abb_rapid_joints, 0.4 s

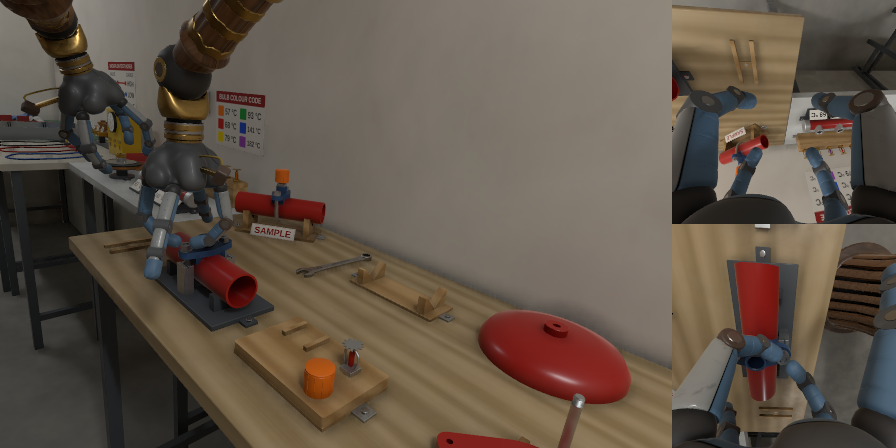R joints 12 68 -128 91 62 -56 -42, 489 42 978, 0 -1 -100, -74 67 0, 13, tips 0 -16 162, 145 0 158, 0 17 162, -142 0 161. L joints -63 49 127 123 -16 -75 -120, 500 406 1087, 39 15 -91, -70 69 -19, 110, tips 0 65 179, 64 0 179, 0 -65 179, -65 0 178. Torso joints 721. Base. Camera 199 -593 1238, 69 67 -29, 71 -69 9
T_ROB_R: MoveAbsJ [11.5,68.2,-127.8,91.5,62.2,-56.3,-41.8], vmax, fine, tool0;
T_ROB_R: g_MoveTo 13.0;
T_ROB_R: Set_thumb [0.0,-16.0,162.5];
T_ROB_R: Set_index [144.7,0.1,158.3];
T_ROB_R: Set_middle [0.5,16.6,162.4];
T_ROB_R: Set_ring [-141.7,0.0,161.5];
T_ROB_L: MoveAbsJ [-63.0,48.7,127.2,123.3,-15.8,-74.9,-120.4], vmax, fine, tool0;
T_ROB_L: g_MoveTo 109.6;
T_ROB_L: Set_thumb [0.0,64.6,178.8];
T_ROB_L: Set_index [64.4,0.2,178.6];
T_ROB_L: Set_middle [0.0,-64.6,178.6];
T_ROB_L: Set_ring [-64.6,0.3,178.5];
Set_torso [721.2];
Set_base [0.0,0.0,0.0];

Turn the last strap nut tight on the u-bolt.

T_ROB_R: MoveAbsJ [15.5,62.8,-122.8,91.3,57.6,-62.1,-11.0], vmax, fine, tool0;
T_ROB_R: g_MoveTo 0.0;
T_ROB_R: Set_thumb [0.0,-12.5,160.5];
T_ROB_R: Set_index [132.5,0.1,167.7];
T_ROB_R: Set_middle [-0.4,10.1,157.9];
T_ROB_R: Set_ring [-133.4,0.0,168.1];
T_ROB_L: MoveAbsJ [-63.0,48.7,127.2,123.2,-15.8,-74.8,-120.4], vmax, fine, tool0;
T_ROB_L: g_MoveTo 110.2;
T_ROB_L: Set_thumb [0.0,64.4,178.7];
T_ROB_L: Set_index [64.5,0.2,178.6];
T_ROB_L: Set_middle [0.0,-64.9,178.6];
T_ROB_L: Set_ring [-64.9,0.3,178.5];
Set_base [-0.1,0.0,0.0];
